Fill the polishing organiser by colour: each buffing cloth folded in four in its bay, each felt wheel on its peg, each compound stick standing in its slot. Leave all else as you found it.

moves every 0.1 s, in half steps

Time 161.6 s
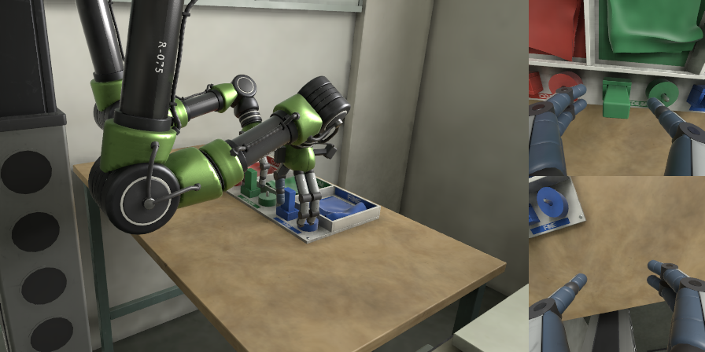C521 R518590455500600500545500411085t500449645i512550647m488550647e457556392 L496607544499600501558502419084t500551645i512450647m488450647e420558502

L500478500
L498452499
L495418495
L488386493501498498500
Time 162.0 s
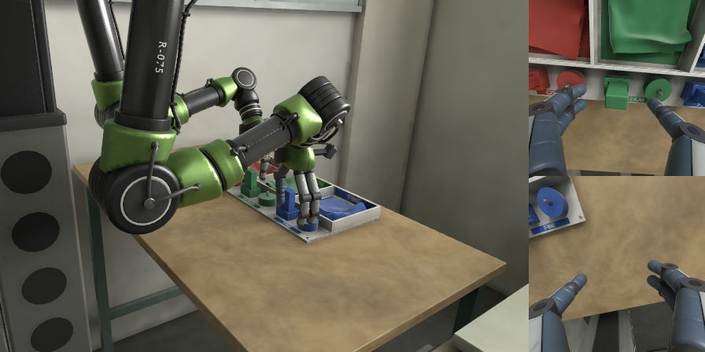C521 R518590455500600500545500411085t500449645i512550647m488550647e457556392 L495600544499600501558501419084t500551645i512450647m488449647e421557502

L470376476503496495500
L442384456504492489500
L425410444503490487500
L426436446504490489500
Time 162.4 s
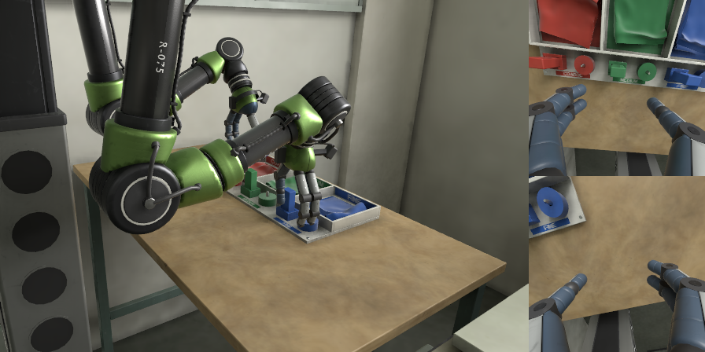C521 R518590455500600500545500411085t500449645i512550647m488550647e457556392 L488581539505600504561500421084t500551645i512450647m488449647e415558497

L445462459503492493500
L470482478
hold
L498498499
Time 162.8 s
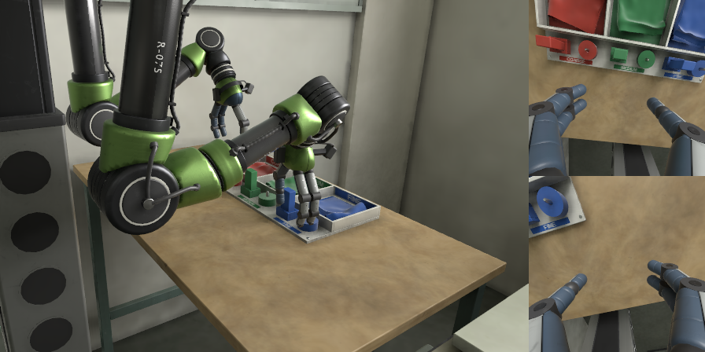C521 R518590454500600500545500411085t500449645i512550647m488550647e457556392 L481576534508600505564499423084t500551645i512450647m488449647e409559492

hold
hold
hold
hold
